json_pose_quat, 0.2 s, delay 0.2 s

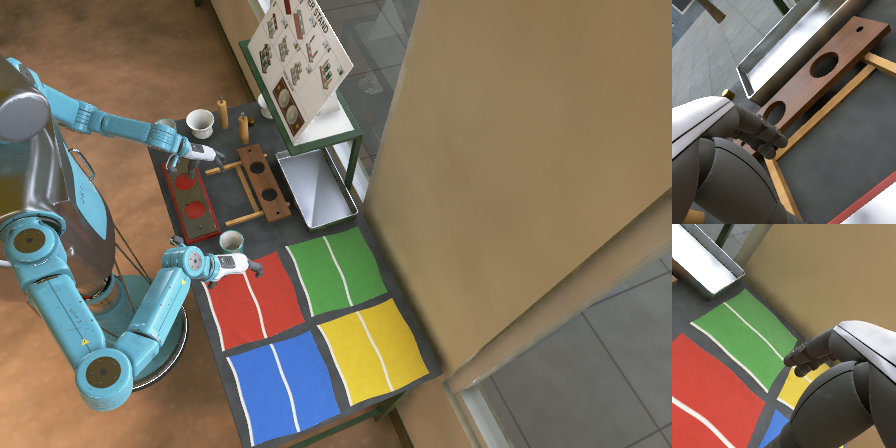R 404 -317 263, 0 0 -100, 100 0 0, 96, tips 15 -12 123, 21 106 124, 4 106 125. L 445 146 88, 0 0 -100, -100 0 0, 84, tips 15 1 125, 21 -98 126, 4 -97 126. Base. Camera 312 -867 1500, 28 42 -86, 92 -39 10
{"right": {"position": [0.404, -0.317, 0.263], "rotation": [0.000, 0.707, 0.707, 0.000], "gripper": 0.096, "thumb": [0.015, -0.012, 0.123], "index": [0.021, 0.106, 0.124], "middle": [0.004, 0.106, 0.125]}, "left": {"position": [0.445, 0.146, 0.088], "rotation": [0.000, -0.707, 0.707, 0.001], "gripper": 0.084, "thumb": [0.015, 0.001, 0.125], "index": [0.021, -0.098, 0.126], "middle": [0.004, -0.097, 0.126]}, "base": [0.000, 0.000, 0.000]}

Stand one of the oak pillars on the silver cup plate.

{"left": {"position": [0.518, 0.177, 0.094], "rotation": [0.002, -0.708, 0.706, 0.000], "gripper": 0.074, "thumb": [0.015, -0.003, 0.125], "index": [0.021, -0.092, 0.125], "middle": [0.004, -0.091, 0.125]}}
